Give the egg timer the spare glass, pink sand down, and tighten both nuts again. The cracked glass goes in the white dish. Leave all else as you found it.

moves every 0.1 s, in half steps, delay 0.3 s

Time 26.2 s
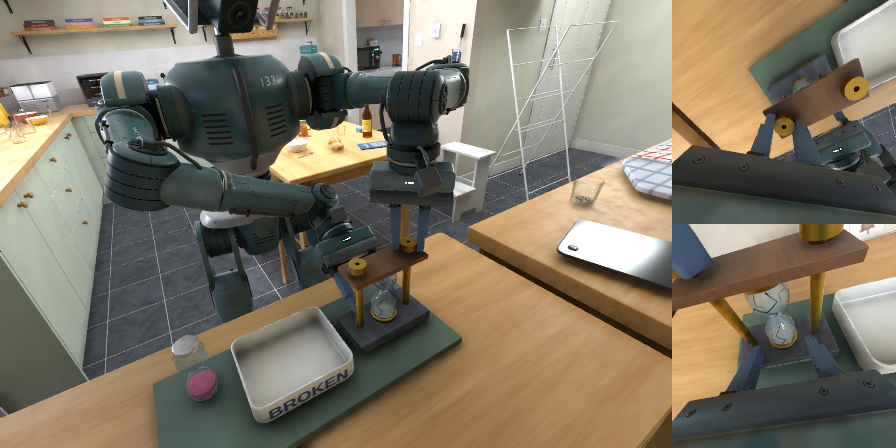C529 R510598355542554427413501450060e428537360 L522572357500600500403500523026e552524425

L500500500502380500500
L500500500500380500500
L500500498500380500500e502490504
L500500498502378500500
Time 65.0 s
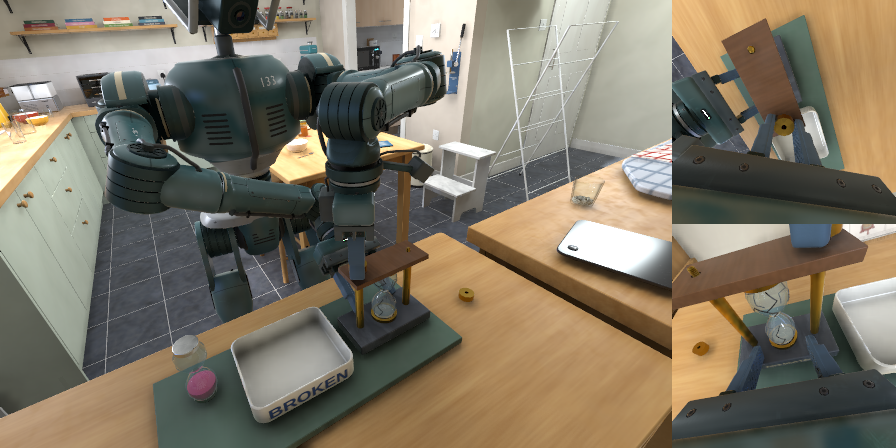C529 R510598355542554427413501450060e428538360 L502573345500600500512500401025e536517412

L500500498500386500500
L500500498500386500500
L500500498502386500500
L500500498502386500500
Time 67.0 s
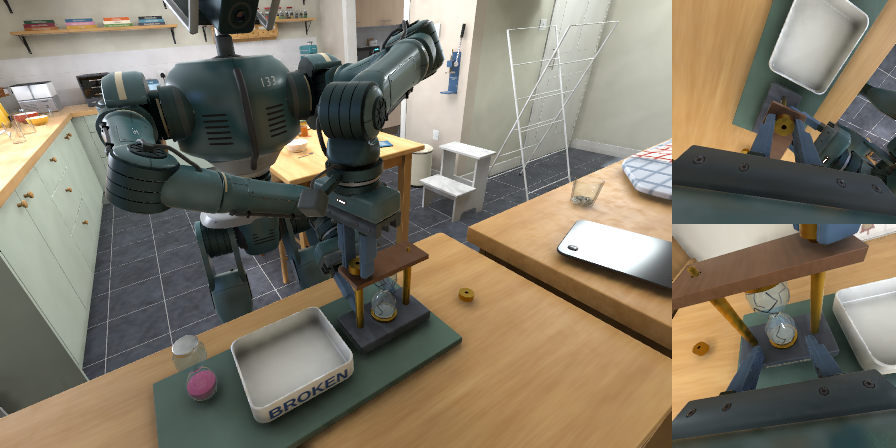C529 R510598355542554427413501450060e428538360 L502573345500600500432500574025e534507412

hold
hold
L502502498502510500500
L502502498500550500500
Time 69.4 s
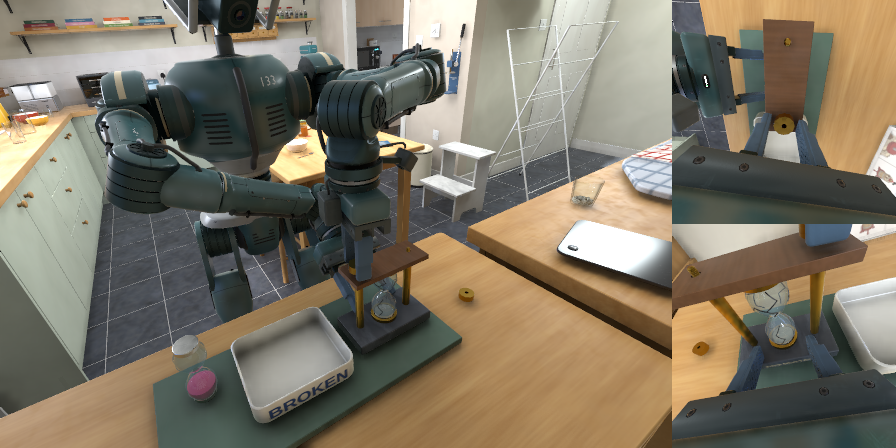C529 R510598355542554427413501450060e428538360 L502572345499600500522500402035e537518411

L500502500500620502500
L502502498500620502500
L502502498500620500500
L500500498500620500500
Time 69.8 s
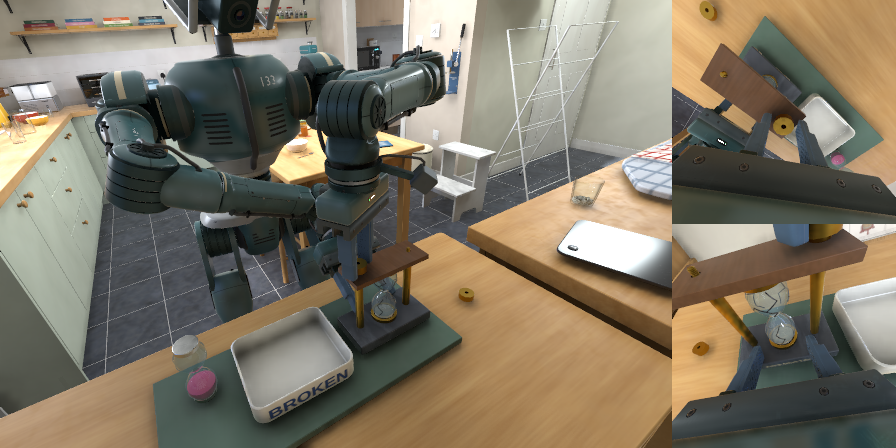C529 R510598355542554427413501450060e428538360 L502572345500600500438500422035e537518411

L500500498500614500487
L502502498500572500500
hold
hold
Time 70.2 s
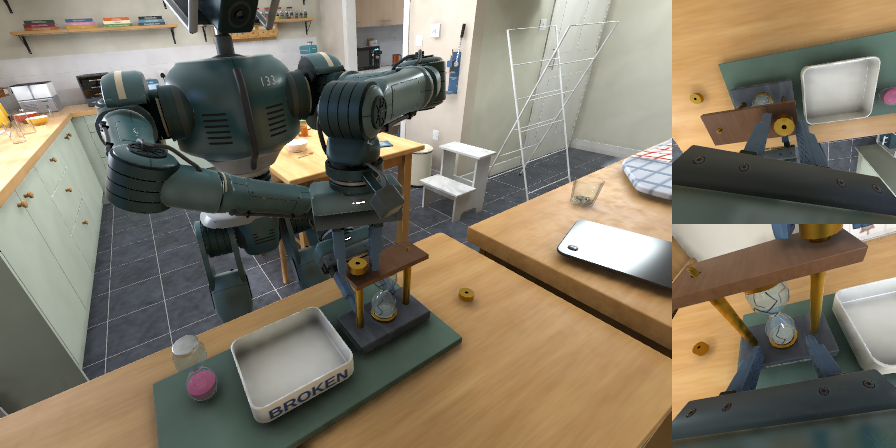C529 R510598355542554427413501450060e428538360 L502572345500600500400500510035e537520411

L500502500500492500500
L500502500500450500496
L500502498500406500500e500490502
L500502498502384500500
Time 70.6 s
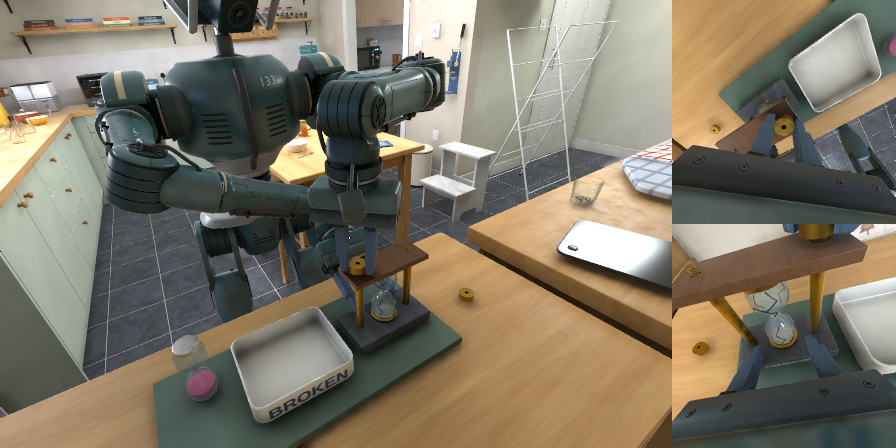C529 R510598355542554427413501450060e428538360 L502572345500600500404500530026e537521411

L500500500502382500500
L500500500500380500500
L500500500500380498500
L500500498502380498500
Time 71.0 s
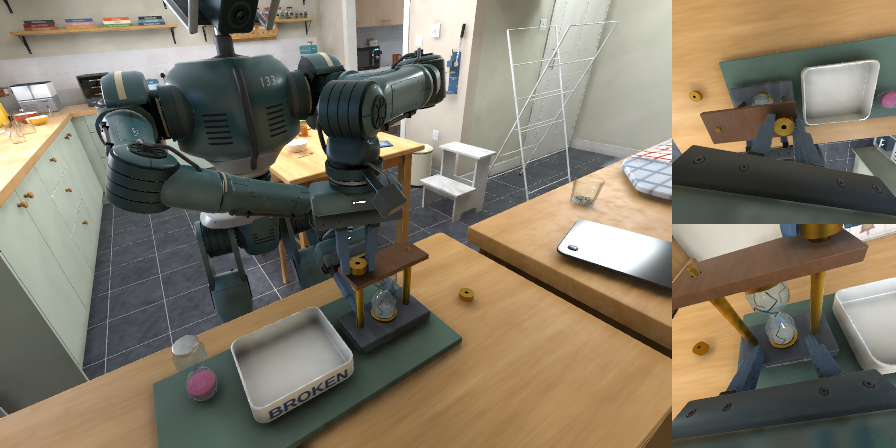C529 R510598355542554427413501450060e428538360 L502572345500600500403500474026e537519411

L500500498502380500500
L500500498500380500500
L500500498500380500500e500488502
L500500498500378500500
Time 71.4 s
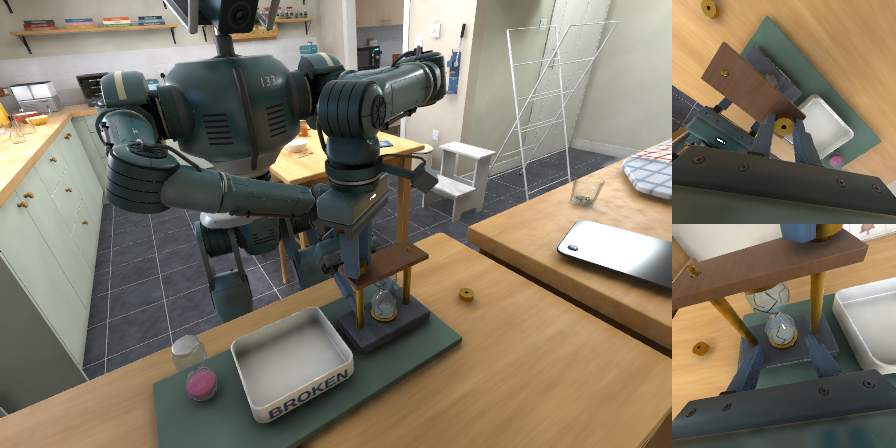C529 R510598355542554427413501450060e428538360 L502572345500600500470500405026e536518411

L500500498502378500500
L500500498502378500500
L500500498502378500500
L500500498500380498500
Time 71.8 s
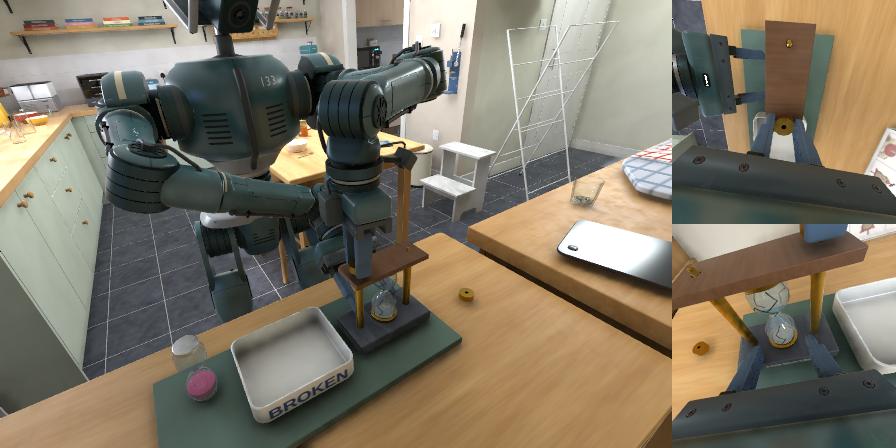C529 R510598355542554427413501450060e428538360 L502572345500600500554500416026e536516412

L500500498500382498500e494482499
L500500498500380500500
L500500498500380500500
L500500498502380500500
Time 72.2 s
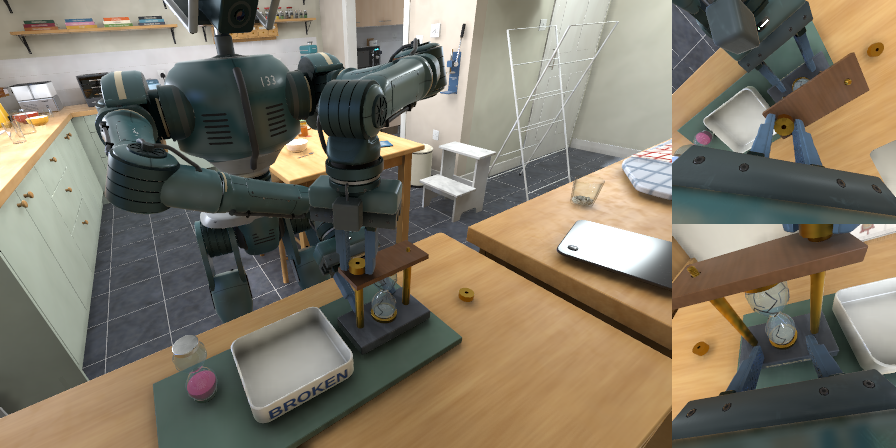C529 R510598355542554427413501450060e428538360 L502572345500600500599500489026e536514412

L500500498502380500500
L500500498502378498500
L500500498502380498500
L500500498502380498500
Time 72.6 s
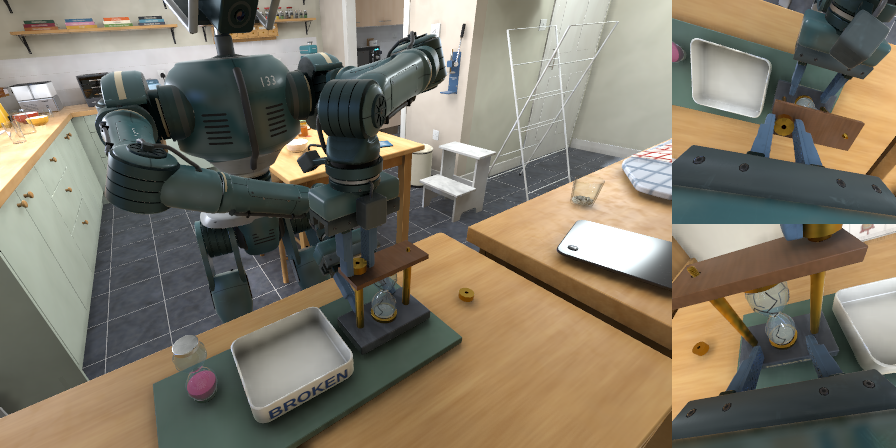C529 R510598355542554427413501450060e428538360 L502572345499600500571500570026e535512412

L500500498500380500500
L500500498500380500500
L500500498502386500500
L500500498502428500500
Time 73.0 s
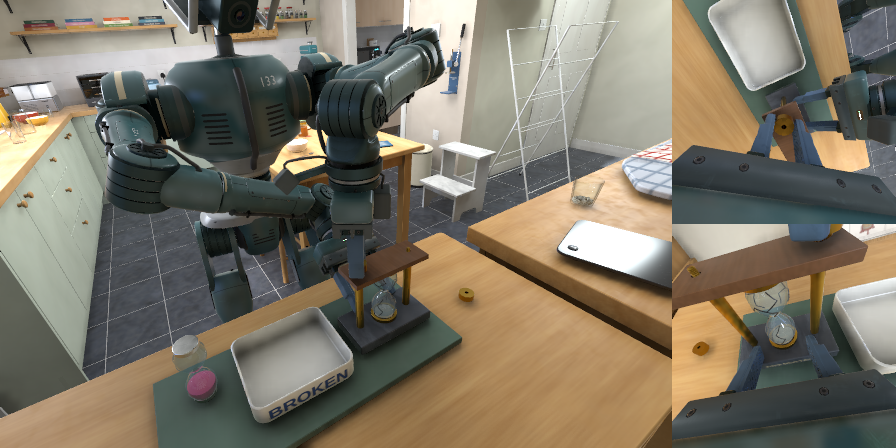C529 R510598355542554427413501450060e428538360 L502572345500600500492500600026e534509412

hold
L500500498500496500500
hold
hold
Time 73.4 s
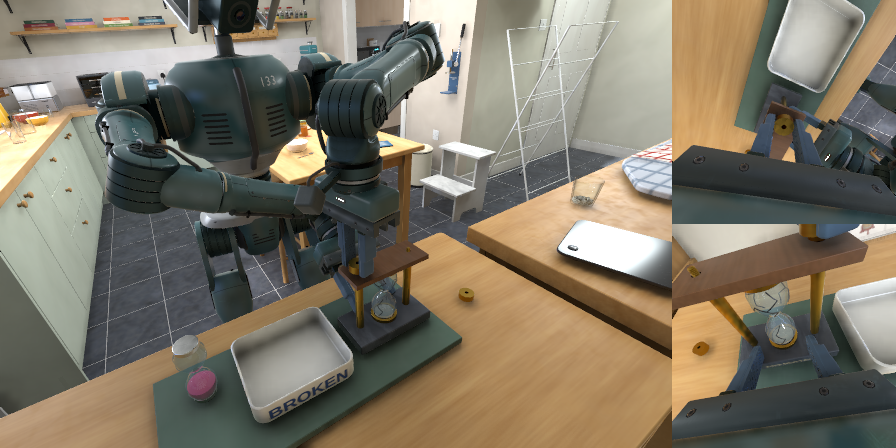C529 R510598355542554427413501450060e428538360 L502572345500600500434500575026e534508412

L500500498500500500510
hold
hold
hold
L502502500500508500500
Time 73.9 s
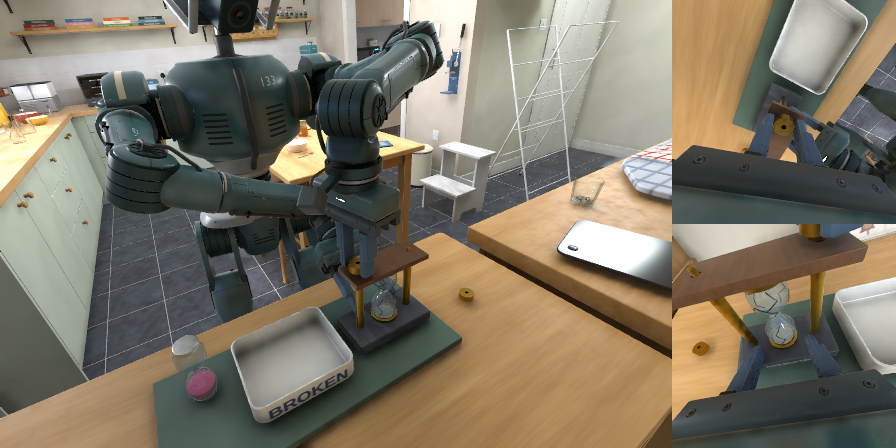C529 R510598355542554427413501450060e428538360 L502572345500600500433500574036e534508412

L502502500500550500500e500498500
L500502498500594500500
L500502498500614500500
L502502498500620500500
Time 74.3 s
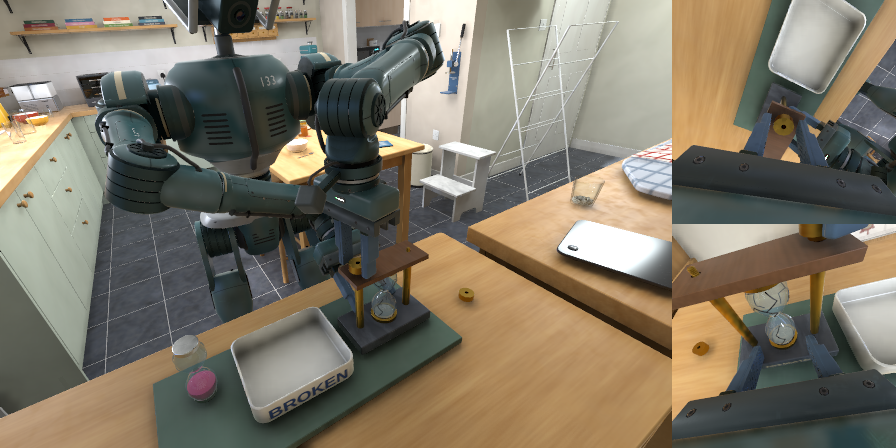C529 R510598355542554427413501450060e428538360 L502572345500600500438500578035e534508412

L502502498500620500500
L500502498500620502500
L500502500500618502500
L502502500500620500500
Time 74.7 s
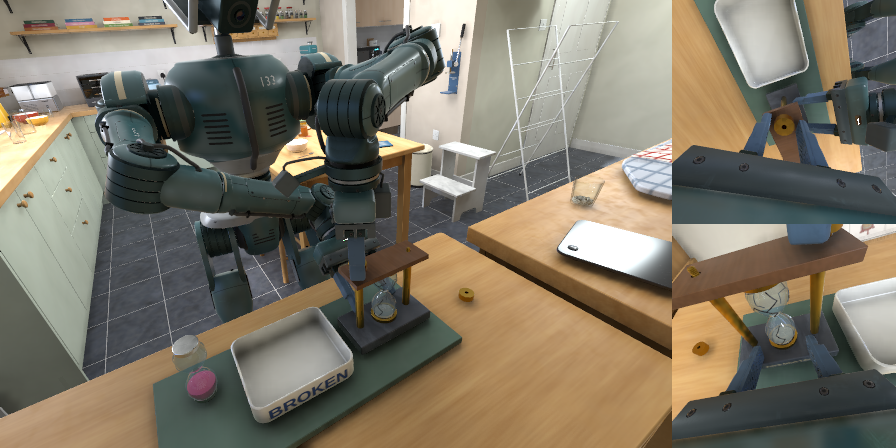C529 R510598355542554427413501450060e428538360 L502572345500600500527500596035e535510412

L500502498500620500500
L500502498500622500500
L500500498500622502500
L502500498500622502500
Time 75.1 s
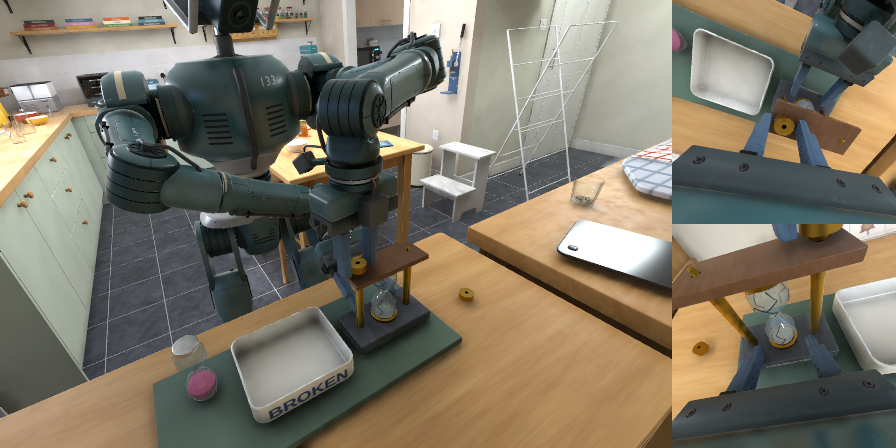C529 R510598355542554427413501450060e428538360 L502572345500600500591500541035e535513412

L502502498500622500500
L502502500498622500500
L500502500498618502500e504500502
L502502498500618502500
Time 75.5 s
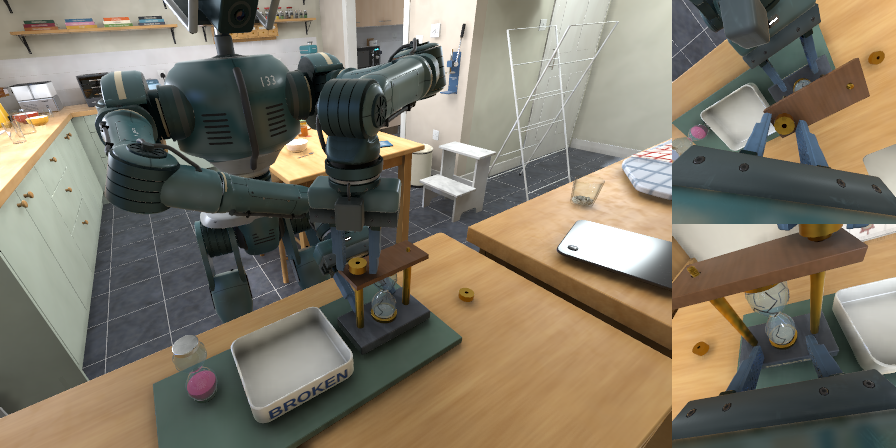C529 R510598355542554427413501450060e428538360 L502572345500600500593500464035e536515411

L500500498500620500500
L500500498500622500500
L500502498500620500500
L502502498500620500500
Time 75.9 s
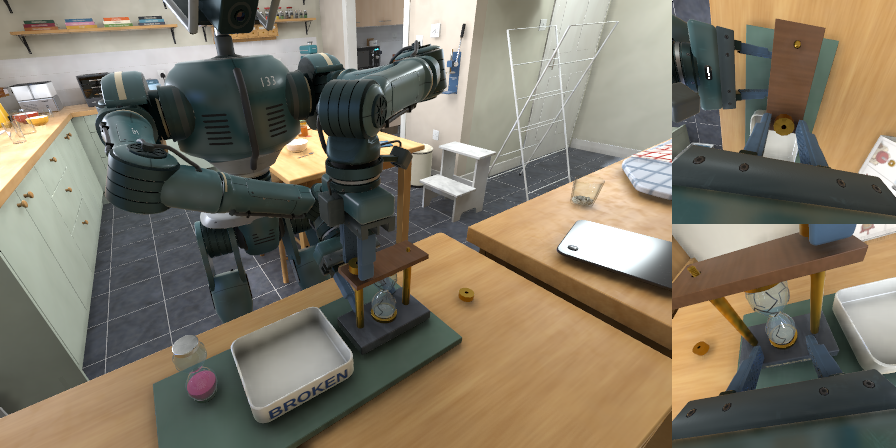C529 R510598355542554427413501450060e428538360 L502572345500600500521500402035e536517411

L502502500500620500500
L502502500500618502500
L500502498500618502500
L500502498500622500500
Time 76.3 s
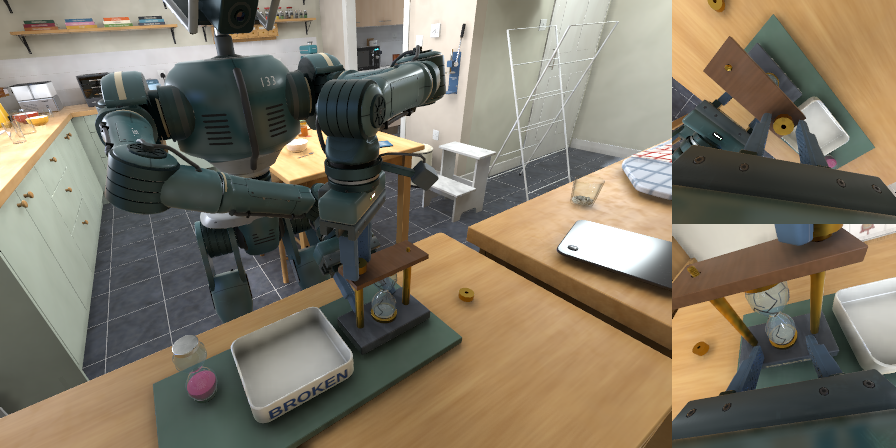C529 R510598355542554427413501450060e428538360 L502572345500600500446500416035e536518411

L500500498500622500500
L500500498500612500486
L502502498500570500500
L500502498500526500500
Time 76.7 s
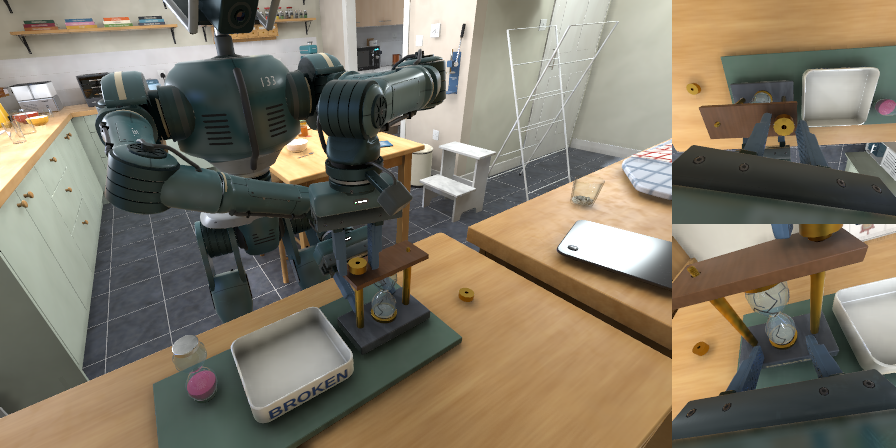C529 R510598355542554427413501450060e428538360 L502572345500600500400500499035e537520411

L500502498500504500500
L500502498500492500500
L502500498500450500500
L502500498500406500500e500490500
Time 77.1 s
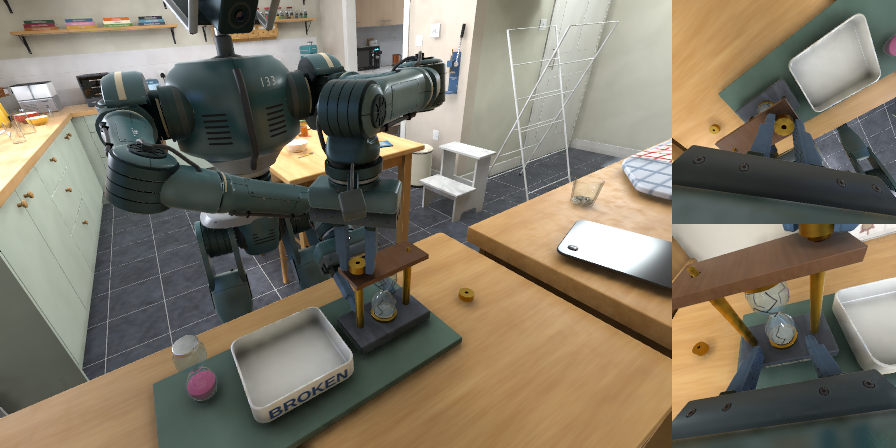C529 R510598355542554427413501450060e428538360 L502572345500600500405500530026e537521411

L500500500502386500500
L500500500502380500500
L500500498502380498500
L500500498502380498500
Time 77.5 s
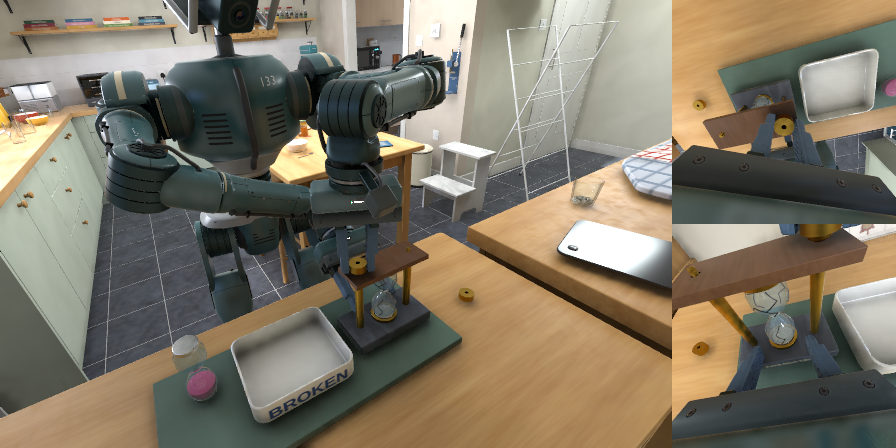C529 R510598355542554427413501450060e428538360 L502572345500600500403500474026e537519411

L500500498500380498500
L500500498500380500500
L500500498500382500500e498488500
L500500498500380500500
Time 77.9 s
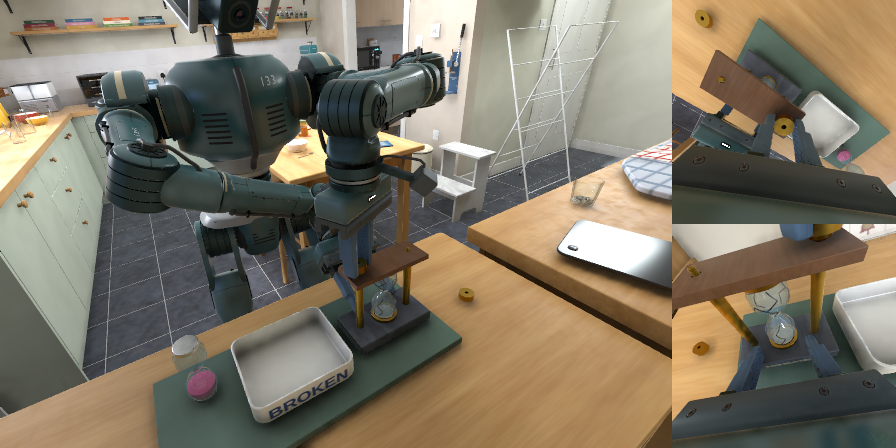C529 R510598355542554427413501450060e428538360 L502572345500600500460500409026e536518411

L500500498500378500500
L500500498502380500500
L500500498502380500500
L500500498502378498500
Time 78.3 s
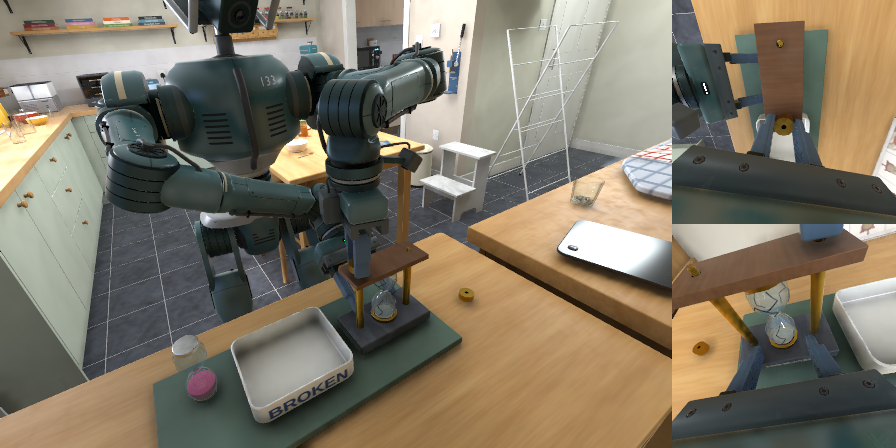C529 R510598355542554427413501450060e428538360 L502572345500600500534500406026e536517411

L500500498500378498500
L500500498500378500500e498484502
L500500498500380500500
L500500498500378498500
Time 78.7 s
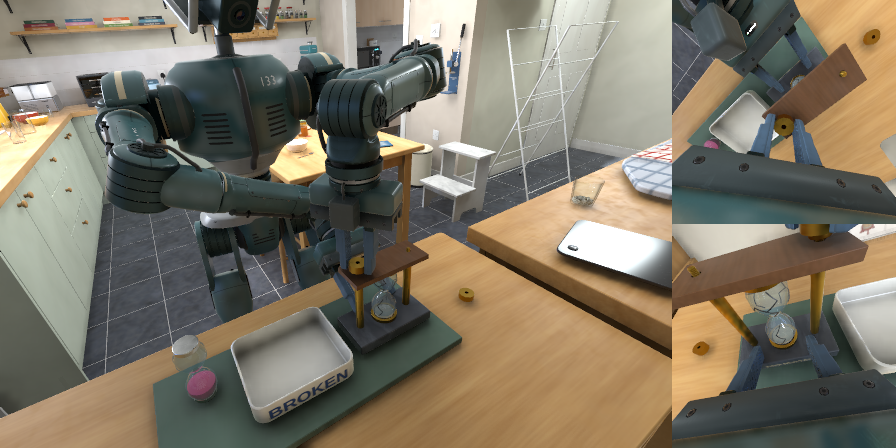C529 R510598355542554427413501450060e428538360 L502572345500600500598500478026e536515412

L500500498500380500500
L500500498502380500500
L500500498502380500500
L500500498502380498500
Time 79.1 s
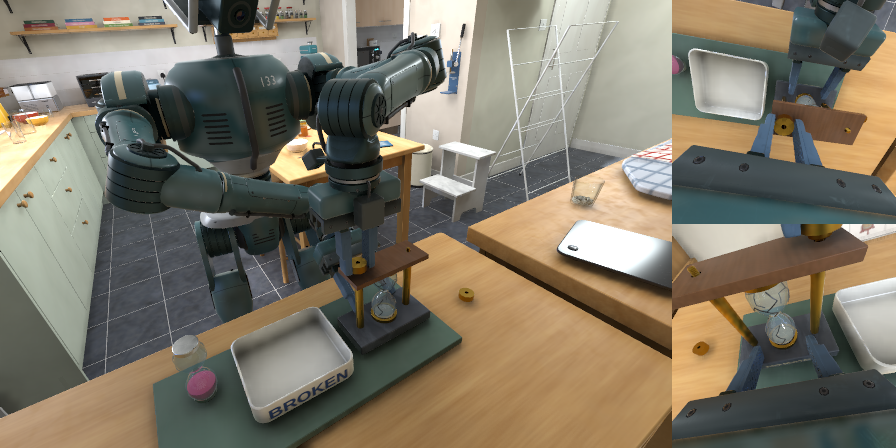C529 R510598355542554427413501450060e428538360 L502572345500600500585500553026e536513412

L500500498502382498500
L500500498500380500500e492480499
L500500498500380500500
L500500498502388500500
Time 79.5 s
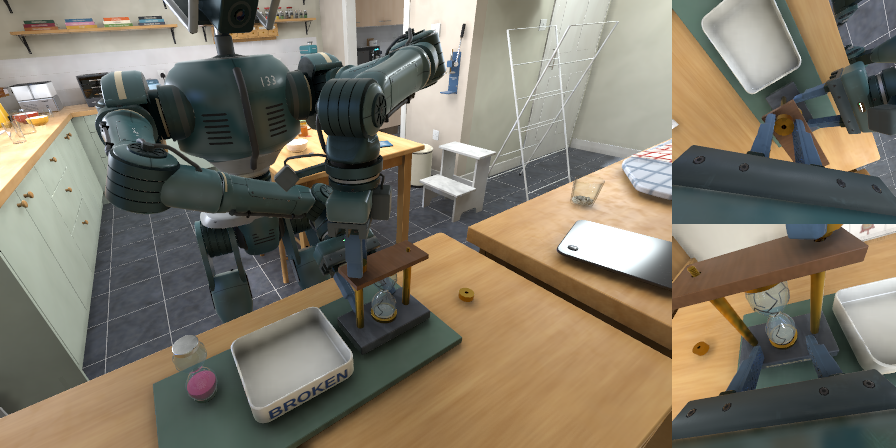C529 R510598355542554427413501450060e428538360 L502572345500600500502500600026e535510412

L500500498502428500500
hold
hold
L500500498500500500500
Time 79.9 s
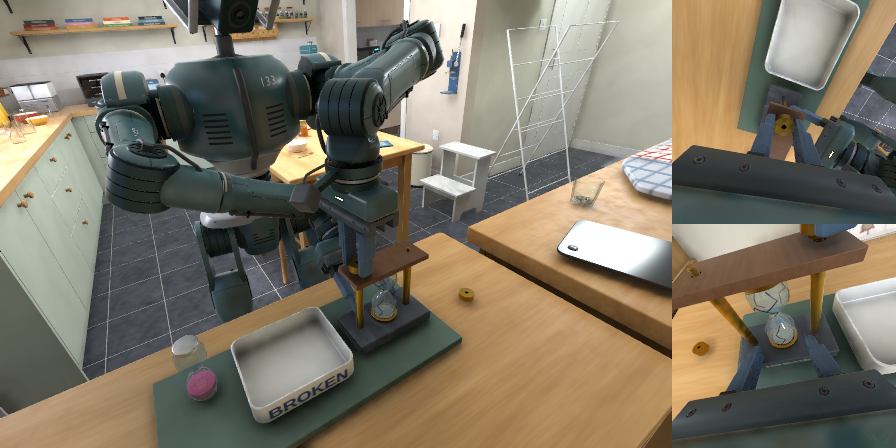C529 R510598355542554427413501450060e428538360 L502572345500600500434500575026e533507412

hold
hold
L500500498500500500510
hold
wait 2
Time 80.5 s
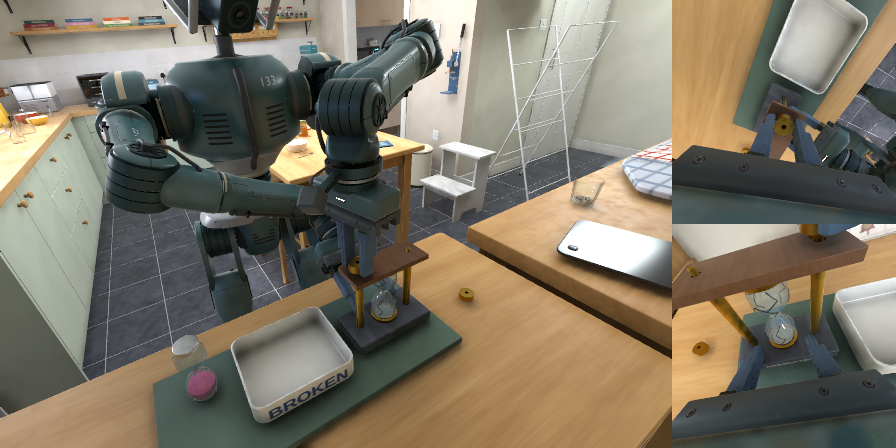C529 R510598355542554427413501450060e428538360 L502572345500600500433500574026e533507412

L502504500500508500500
L502504500500550500500
L500502498500594500500
L500502498500614502500
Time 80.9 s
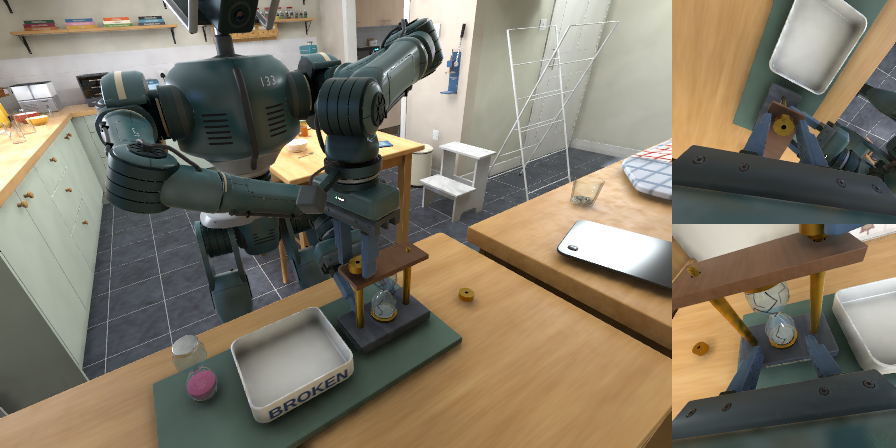C529 R510598355542554427413501450060e428538360 L502572345500600500434500575035e533507412

L502502498500618502500
L502502500500618500500
L500500498500622500500
L500502498500620500500
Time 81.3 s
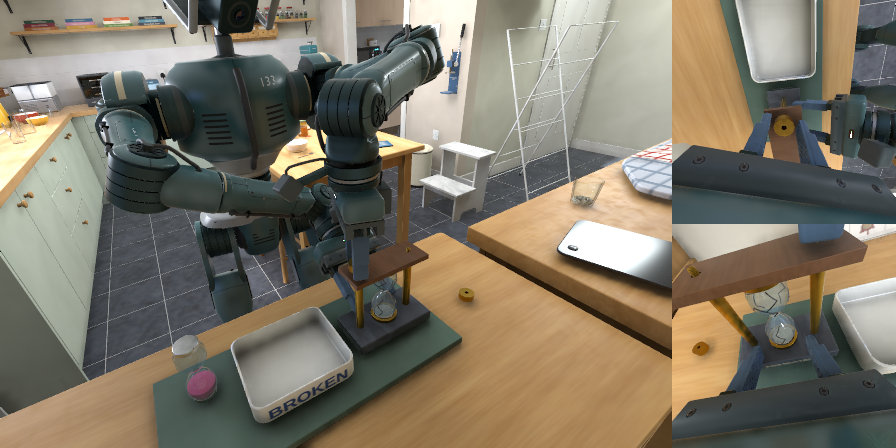C529 R510598355542554427413501450060e428538360 L502572345499600500494500600035e534509412

L502502498500620500500
L500502500500620500500
L500502498500622502500
L500500498500622502500
